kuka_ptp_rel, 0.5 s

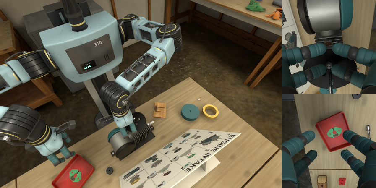R joints 119 67 -108 118 104 -92 49, 411 -266 216, 0 0 -100, 100 0 0, 41, tips 18 -29 131, 19 29 131, -19 28 131, -19 -29 131. L joints 102 9 -97 86 103 -86 67, 443 -34 178, -1 1 -100, -99 14 1, 7, tips 19 12 109, 19 -11 109, -19 -12 109, -19 12 109. Torso joints 653. Base. Camera 706 -87 723, -54 28 -79, 54 84 -7

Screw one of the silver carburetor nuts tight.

R: GRIP(41.8)
L: PTP_REL {A1 2.37, A2 0.18, A3 -3.55, A4 -2.23, A5 2.73, A6 2.10, A7 52.20}
L: GRIP(7.6)
